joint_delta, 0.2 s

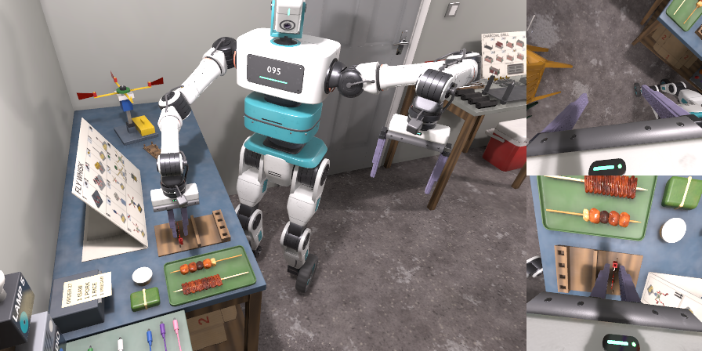R joints 70 7 -72 49 -115 88 -6, 587 -89 58, 0 0 -100, 71 -71 0, 22. L joints 6 109 6 104 111 -97 16, 351 472 325, 0 0 -100, 0 -100 0, 128. Torso joints 394. Base. Camera 1170 453 871, -72 -33 -60, -45 89 5

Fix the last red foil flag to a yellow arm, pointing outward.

R499502500502500497497500
